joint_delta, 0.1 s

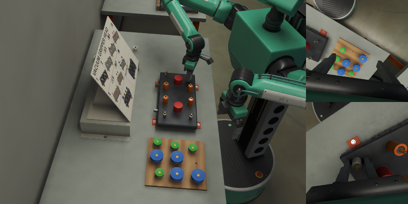R joints 106 34 -109 137 -88 74 -42, 358 -107 56, 0 0 -100, 61 79 0, 38. L joints -8 120 24 120 123 -87 37, 425 381 264, 0 0 -100, 0 100 0, 110. Torso joints 580. Base. Camera 945 1016 1151, -23 -65 -72, -96 28 5

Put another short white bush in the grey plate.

R508510505503511505491500 B500500500
